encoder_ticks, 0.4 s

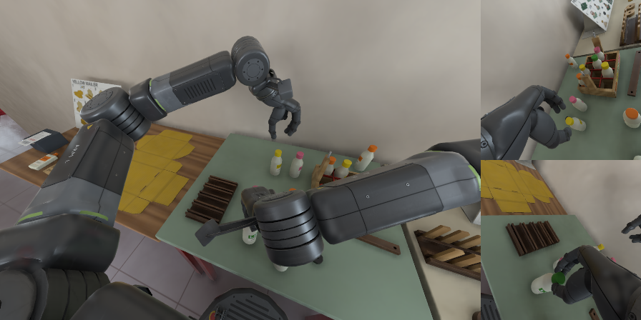R joints 107 8 -94 132 61 -83 98, 286 80 121, 0 0 -100, 86 51 0, 18, tips 15 30 124, 24 63 125, 6 63 126, -10 40 61, -21 40 55. L joints 102 35 -78 96 87 -71 20, 520 63 237, 0 0 -100, -72 69 0, 36, tips 14 -21 124, 23 -72 125, 6 -73 125, -10 -40 66, -21 -39 59. Torso joints 268. Base. Camera 102 31 512, 67 27 -69, 35 -94 -2
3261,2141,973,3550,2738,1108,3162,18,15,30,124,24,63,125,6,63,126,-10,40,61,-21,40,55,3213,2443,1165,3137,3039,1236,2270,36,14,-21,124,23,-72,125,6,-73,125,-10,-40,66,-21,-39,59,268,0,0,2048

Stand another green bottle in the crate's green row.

3353,2230,1093,3534,2911,1090,3070,3,16,42,121,24,58,124,6,57,124,-10,41,57,-21,41,51,3213,2443,1164,3137,3039,1235,2271,36,15,-21,124,23,-72,125,6,-73,125,-10,-40,66,-21,-39,59,268,0,0,2048
